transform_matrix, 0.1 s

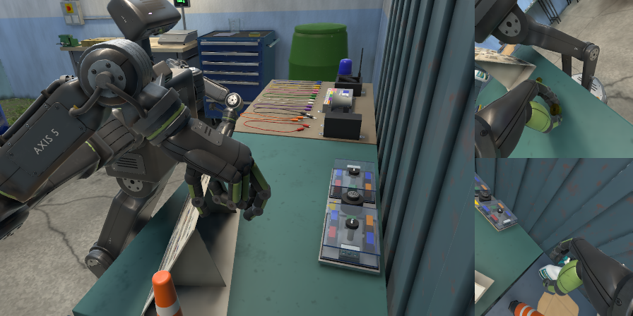R 401 -419 384, 0 0 -100, 97 26 0, 46, tips 15 16 124, 24 77 126, 6 77 125, -10 40 66, -21 39 59. L 76 340 31, 0 0 -100, 25 97 0, 19, tips 15 -30 124, 24 -64 125, 7 -65 125, -10 -41 58, -21 -40 52. Base. Camera 543 -759 660, -30 83 -48, 95 31 -5
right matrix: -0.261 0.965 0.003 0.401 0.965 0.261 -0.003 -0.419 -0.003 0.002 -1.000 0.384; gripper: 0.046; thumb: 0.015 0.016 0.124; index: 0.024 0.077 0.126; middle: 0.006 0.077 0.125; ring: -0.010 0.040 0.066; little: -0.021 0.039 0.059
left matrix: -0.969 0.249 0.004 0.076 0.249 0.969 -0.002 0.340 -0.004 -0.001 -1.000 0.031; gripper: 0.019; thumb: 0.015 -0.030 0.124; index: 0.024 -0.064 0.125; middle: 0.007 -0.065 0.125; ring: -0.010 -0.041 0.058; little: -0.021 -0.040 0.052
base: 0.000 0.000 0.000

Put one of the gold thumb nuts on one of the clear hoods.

right matrix: -0.261 0.965 0.002 0.401 0.965 0.261 -0.003 -0.419 -0.003 0.002 -1.000 0.383; little: -0.021 0.039 0.060
left matrix: -0.994 0.111 0.005 0.107 0.111 0.994 -0.001 0.333 -0.005 0.000 -1.000 0.056; gripper: 0.005; thumb: 0.016 -0.041 0.121; index: 0.023 -0.057 0.123; middle: 0.006 -0.058 0.123; ring: -0.010 -0.042 0.056; little: -0.021 -0.041 0.052
